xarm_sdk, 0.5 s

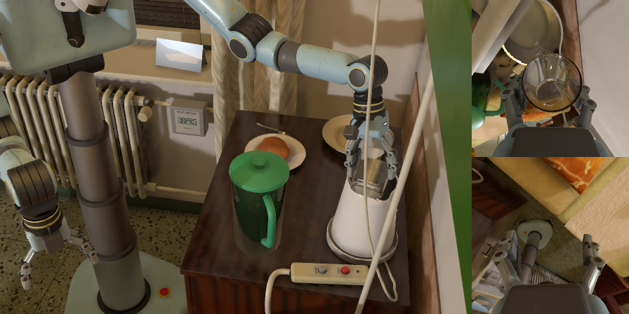R 516 -241 242, 0 0 -100, 0 -100 0, 104. L 669 429 276, 33 -6 -94, 89 34 30, 76. Camera 1264 -321 1075, -65 42 -64, 55 83 -1
right.set_servo_cartesian([515.7, -240.5, 242.4, 180.0, 0.1, 0.0])
right.set_gripper_position(850)
left.set_servo_cartesian([669.0, 428.7, 275.6, 162.5, 9.3, 107.7])
left.set_gripper_position(625)

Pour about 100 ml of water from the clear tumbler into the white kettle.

right.set_servo_cartesian([515.4, -241.1, 242.4, 180.0, 0.0, 0.0])
left.set_servo_cartesian([671.0, 423.9, 275.8, 160.2, 18.0, 107.1])
left.set_gripper_position(509)
